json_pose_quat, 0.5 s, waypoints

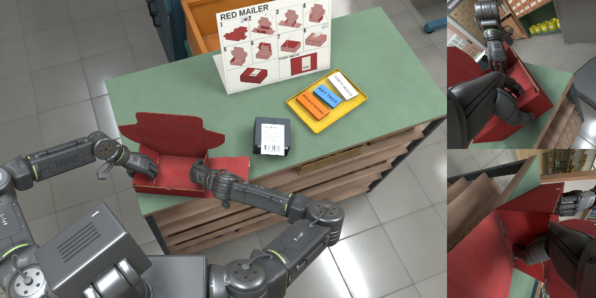R 494 -114 20, 67 -15 -73, 7 99 -15, 0, tips 12 34 104, 18 44 105, 4 42 105, -10 39 101, -23 39 91. L 462 83 45, -3 2 -100, 7 100 2, 43, tips 12 -12 104, 17 -66 105, 3 -69 105, -11 -66 102, -23 -65 92. Base. Camera -29 -146 1246, 44 -3 -90, -1 -100 2
{"right": {"position": [0.494, -0.114, 0.020], "rotation": [0.360, 0.005, 0.930, -0.081], "gripper": 0.000, "thumb": [0.012, 0.034, 0.104], "index": [0.018, 0.044, 0.105], "middle": [0.004, 0.042, 0.105], "ring": [-0.010, 0.039, 0.101], "little": [-0.023, 0.039, 0.091]}, "left": {"position": [0.462, 0.083, 0.045], "rotation": [0.018, -0.036, -0.999, -0.010], "gripper": 0.043, "thumb": [0.012, -0.012, 0.104], "index": [0.017, -0.066, 0.105], "middle": [0.003, -0.069, 0.105], "ring": [-0.011, -0.066, 0.102], "little": [-0.023, -0.065, 0.092]}, "base": [0.000, 0.000, 0.000]}

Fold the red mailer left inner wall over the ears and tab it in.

{"right": {"position": [0.494, -0.114, 0.019], "rotation": [0.359, 0.006, 0.930, -0.082], "thumb": [0.016, 0.070, 0.082], "index": [0.016, 0.024, 0.094], "middle": [0.004, 0.030, 0.097], "ring": [-0.010, 0.037, 0.100]}, "left": {"position": [0.460, 0.087, 0.029], "rotation": [0.018, -0.046, -0.999, -0.009], "gripper": 0.031, "thumb": [0.013, -0.020, 0.103], "index": [0.018, -0.062, 0.105], "middle": [0.003, -0.064, 0.105], "ring": [-0.011, -0.062, 0.102], "little": [-0.023, -0.063, 0.092]}, "base": [0.000, 0.001, 0.000]}
